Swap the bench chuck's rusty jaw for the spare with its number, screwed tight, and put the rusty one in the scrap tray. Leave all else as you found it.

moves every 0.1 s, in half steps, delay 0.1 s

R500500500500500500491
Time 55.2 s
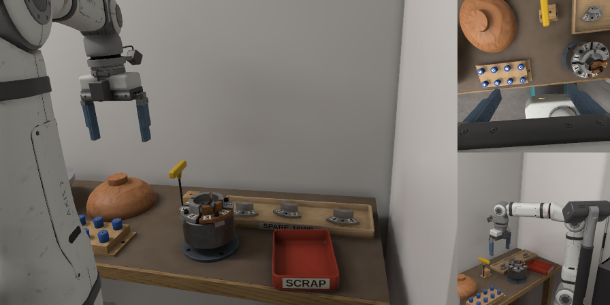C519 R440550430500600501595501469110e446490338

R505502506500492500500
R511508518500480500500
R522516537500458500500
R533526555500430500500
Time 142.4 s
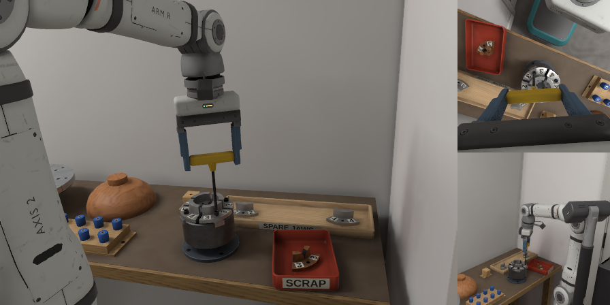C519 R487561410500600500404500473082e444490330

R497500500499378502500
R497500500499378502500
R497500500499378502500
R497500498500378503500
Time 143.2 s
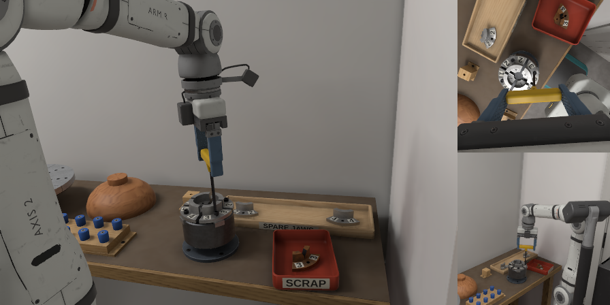C519 R486561410500600501543501410082e443490329

R501500498499378502500
R500500497500378500500
R501498496500378500500
R502498497500378500500
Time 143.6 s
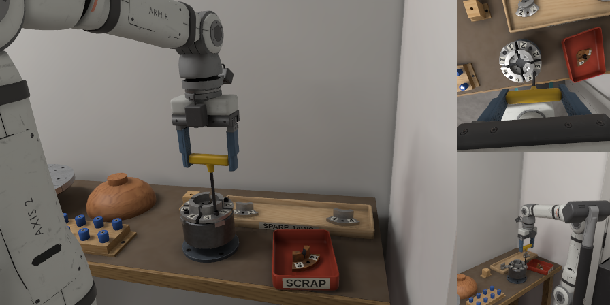C519 R486561409500600500597500475082e443490329

R503500500500380500500
R503502500500380500500
R503500500499378502500
R503500500499378502500
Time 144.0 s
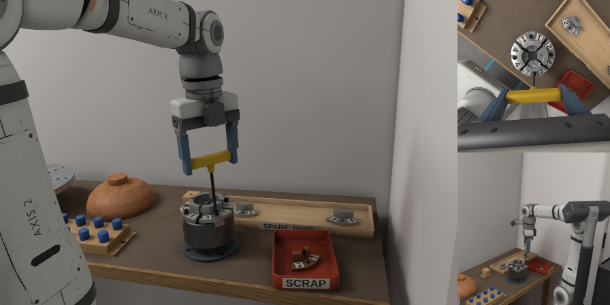C519 R486561409500600500575500566082e443490329

R504500501500378500500
R503500500502378501500
R502498501502382501500
R500500503500402500500
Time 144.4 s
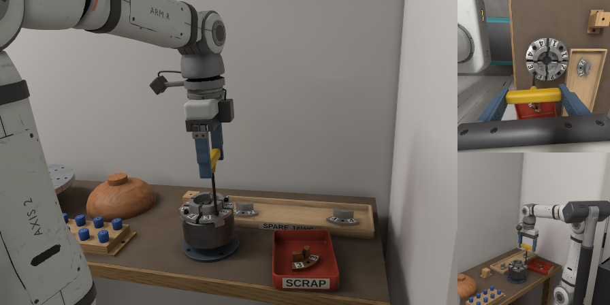C519 R487561409500600500509500600082e443490329

R500500503500428500500
R502502501500460500500
R502506501
R500508500500498500500
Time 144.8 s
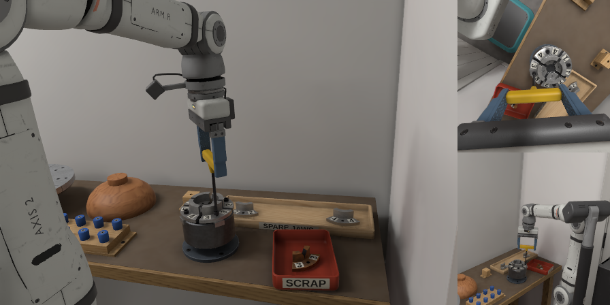C519 R487561409500600500466500594082e443490329

R500508500
R500504500
hold
hold
R500502500500522500500
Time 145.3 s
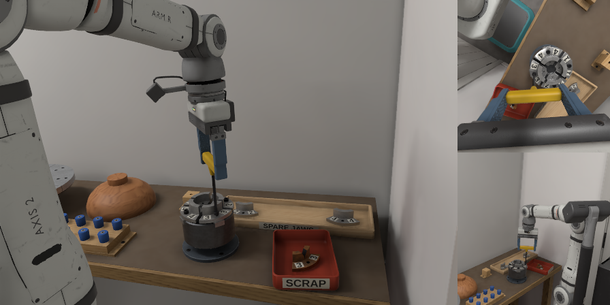C519 R487562409500600500465500594082e443490330

R498502499500548500500
R498500499500580500500
R498500499500602500500
R497500498500612500500
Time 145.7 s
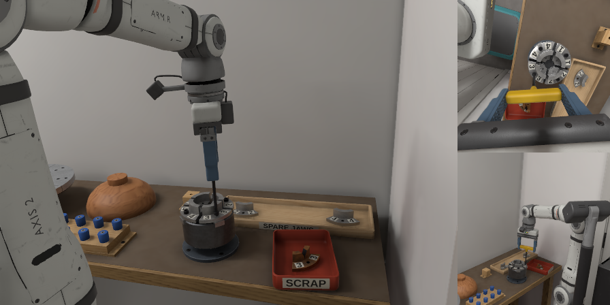C519 R487562409500600500516500599082e443490329

R497500498500612500500
R496500499500614500500
R496500499500614500500
R497500500500614500500
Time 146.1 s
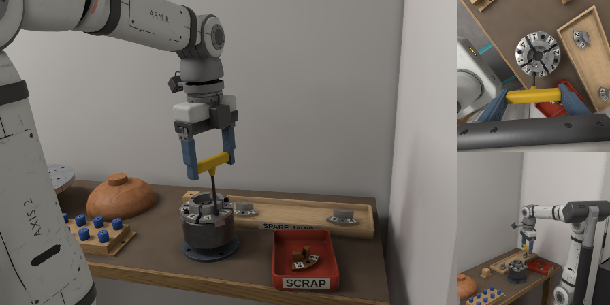C519 R487562409501600500576500565082e443490329

R496500502502614501500
R496500502502614501500
R496500502502614501500
R498500503502614501500
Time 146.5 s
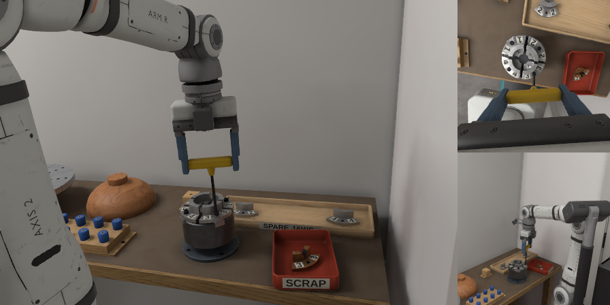C519 R486563409501600500599499489082e443490329

R498500503502614501500
R498500503502614501500
R499500504502614501500
R499500504502614501500
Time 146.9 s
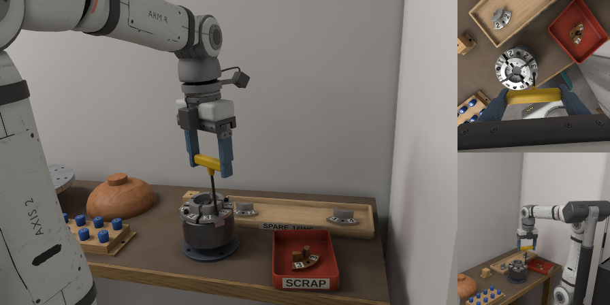C519 R486563409501600500560499420082e443490329

R499500504502614501500
R499500504503614500500
R500500503503614500500
R502500504503614500500
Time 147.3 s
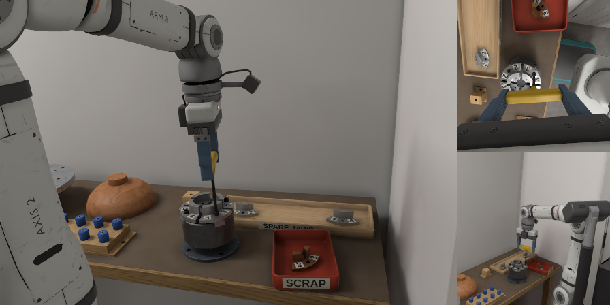C519 R486563410501600500483500402082e444490330

R502500504503614500500
R503500502501614498500
R503500502501614498500
R502500501503614500500
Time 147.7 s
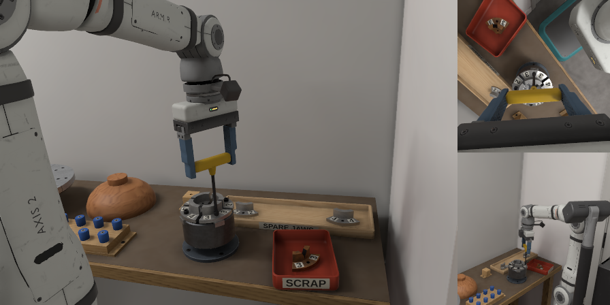C519 R487563410500600499411500454082e444490330

R503500500503610500500
R503500500501590498500
R502500501501566498500
R500494500501530498500
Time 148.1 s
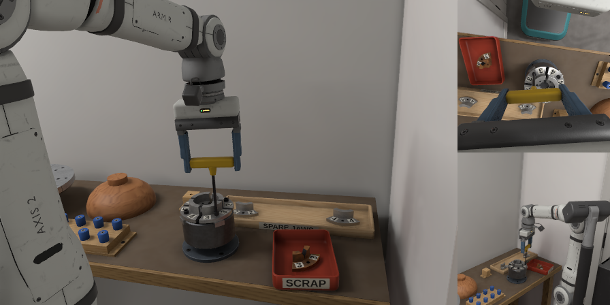C519 R487563410500600499402500517082e444490330

R500488500501496498500
R499488502502466501500
R499494502502446501500
R499500502500416500500
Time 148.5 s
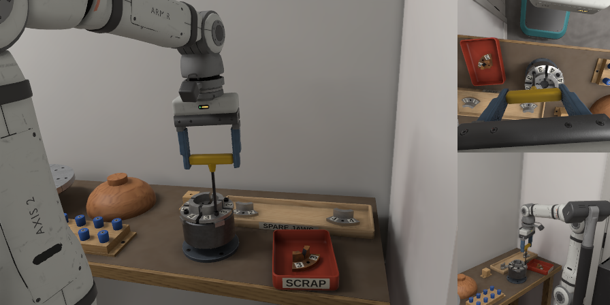C519 R487561410500600500400500505082e444490330

R497500500500392500500
R497500500499382502500
R497500500499380502500
R497500500499378502500
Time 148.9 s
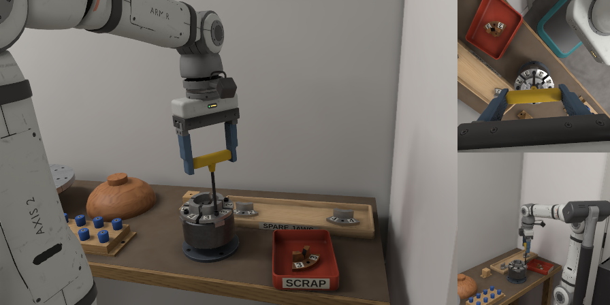C519 R486561410500600500424500436082e444490330

R498500499500378500500
R497498498500378500500
R497498498499378502500
R500500497499378502500
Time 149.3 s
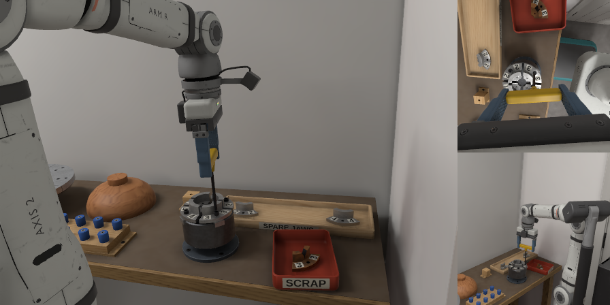C519 R486561410500600500511500401082e443490329

R500500497500378503500
R500500497502378501500
R501500496500378500500
R502500497500378500500
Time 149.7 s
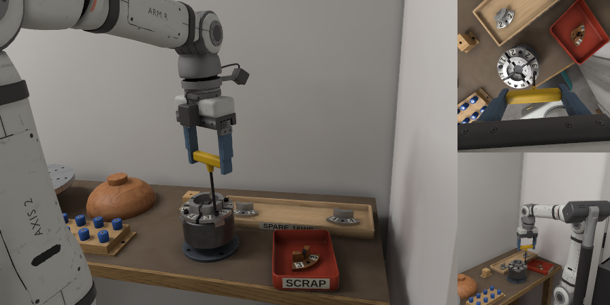C519 R486561410500600501577501436082e443490329

R502500497499378502500
R501500498499378502500
R501500498500378500500
R503500500500378500500
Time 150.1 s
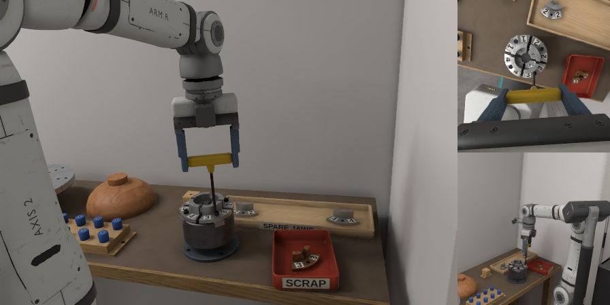C519 R486561409500600500598501518082e443490329

R504500498500378500500
R504500501500378500500
R503500500500378500500
R502500501499380502500
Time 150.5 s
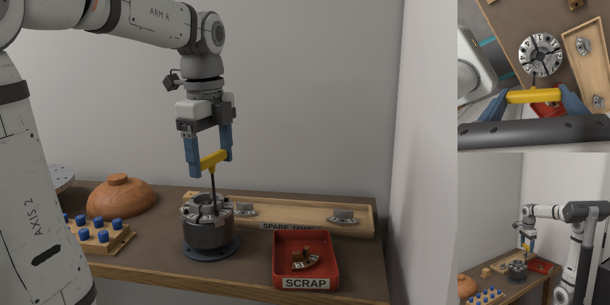C519 R487561409500600500550500587082e443490329

R502500501499384502500
R502500504502402501500
R502498501502428501500
R500502500500460500500
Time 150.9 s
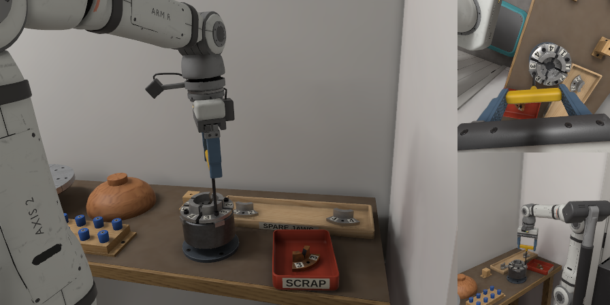C519 R487561409500600500476500597082e443490329

R500506500
R500508500
R500506500
R500504500500500500500
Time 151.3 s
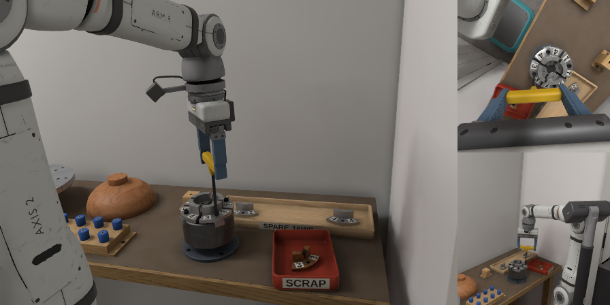C519 R487562409500600500466500594082e443490330

hold
hold
R500502500500522500500
R498502499500548500500
R498500499500580500500
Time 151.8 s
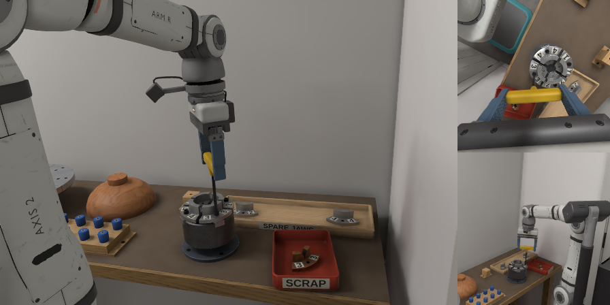C519 R487563409500600500475500597082e443490330

R498500499500602500500
R497500498500612500500
R497500498500612500500
R496500499500614500500
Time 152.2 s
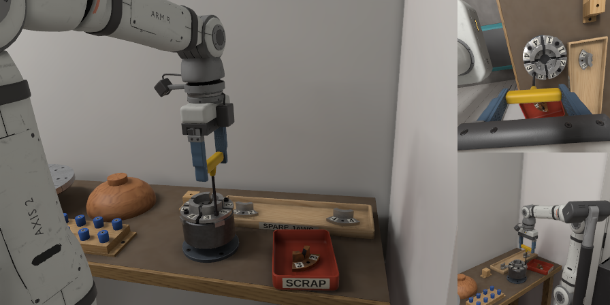C519 R487563409500600500545500590082e443490329

R496500499500614500500
R496500499500614500500
R496500502502614501500
R496500502502614501500
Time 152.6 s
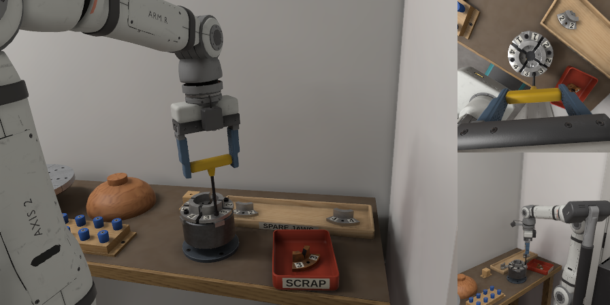C519 R486563409501600500596499529082e443490329

R496500502500614503500
R498500503502614501500
R498500503502614501500
R496500505502614501500
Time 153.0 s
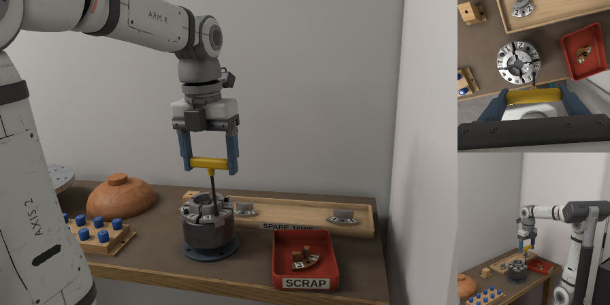C519 R486563409501600500587499450082e443490329

R498500506502614501500
R499500504502614501500
R499500504503614500500
R499500504503614500500
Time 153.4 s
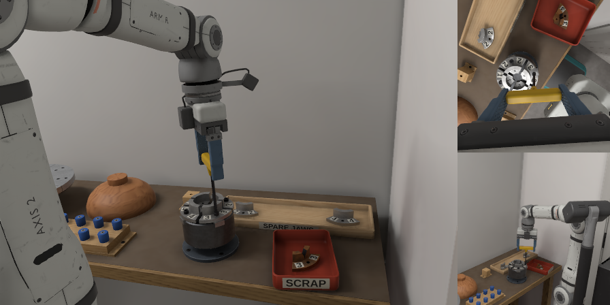C519 R486563410501600499513499401082e444490330

R500500503503612500500
R502500504503614500500
R502500504503614500500
R503500502503614500500
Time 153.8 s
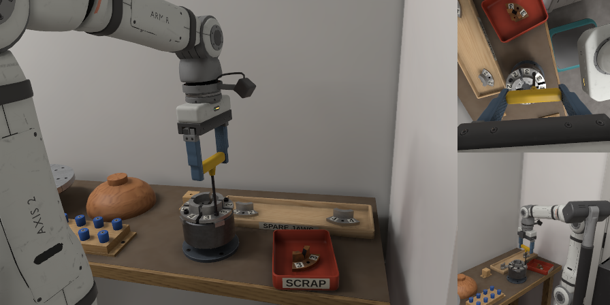C519 R486563410501600499437500423082e444490330

R503500502503614500500
R502500501503614500500
R503500500501610498500
R503500500501590498500
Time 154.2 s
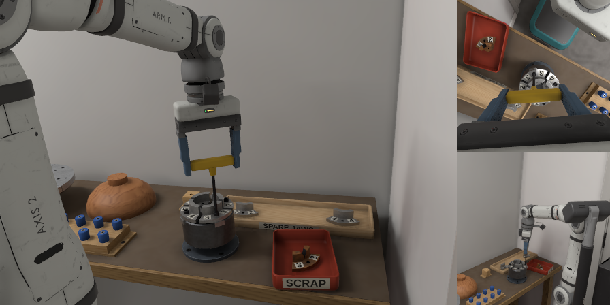C519 R487563410500600499402500483082e444490330

R502500501501566498500
R502494501501530498500
R500488500500498500500
R500488500502468501500
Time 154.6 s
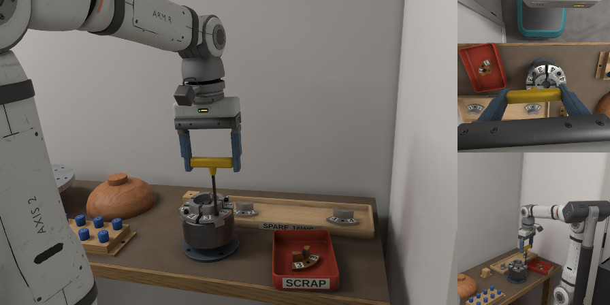C519 R487562410500600499402500520082e444490330

R499494502502444501500
R499498502500416500500
R498500503500392500500
R497500500500382500500
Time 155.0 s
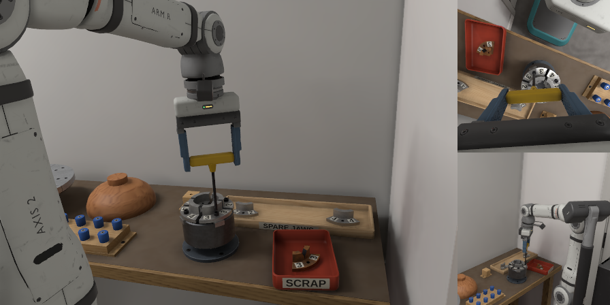C519 R487561410500600500407500463082e444490330

R496500499499380502500
R496500499499378502500
R497500500500378503500
R498500499500378503500
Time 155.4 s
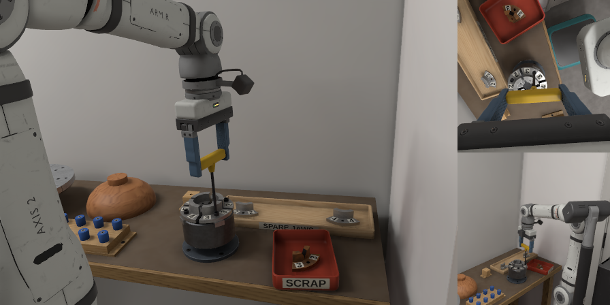C519 R486561410500600500468500405082e444490330

R498500496500378500500
R498500496500378500500
R498498496500378500500
R500500497499378502500
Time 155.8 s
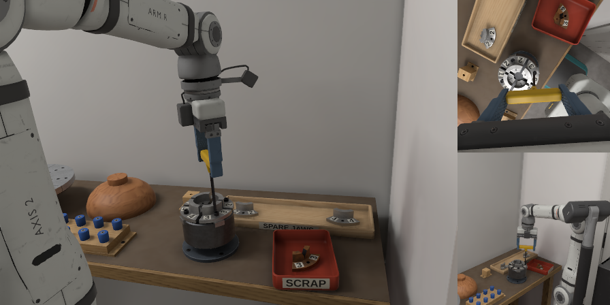C519 R486561410500600500542500409082e443490329

R501500498499378502500
R502500497499378502500
R502500497500378500500
R502500497500378500500
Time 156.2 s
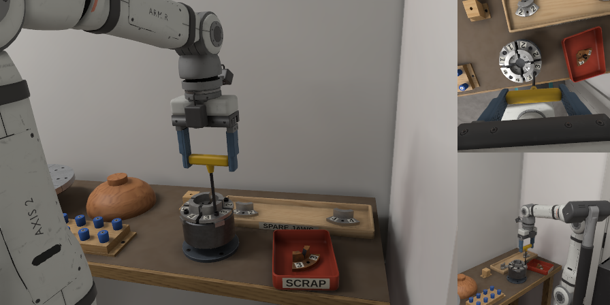C519 R486561409500600500597500474082e443490329

R502500497499378502500
R503500500499378502500
R503500500502378501500
R503500500502378501500
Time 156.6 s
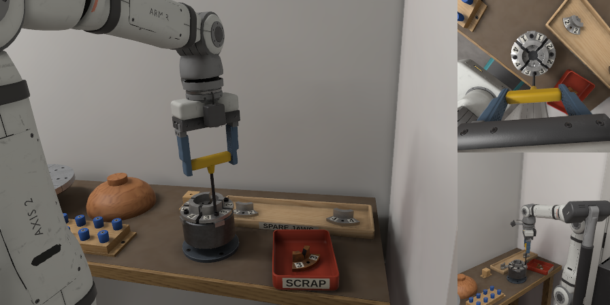C519 R486561409500600500582500558082e443490329

R503500500500378500500
R503500502500378500500
R502500504500382500500
R502498501500404500500
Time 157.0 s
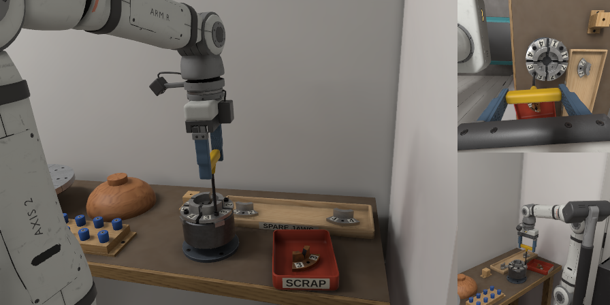C519 R487562409500600500509500600082e443490329

R502500501500428500500
R502502501500460500500
R500506500
R500508500
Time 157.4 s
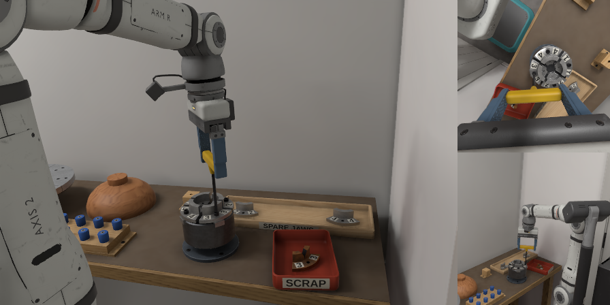C519 R487562409500600500466500594082e443490329

R500506500
R500504500
R500502500500500500500
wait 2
R500502500500522500500
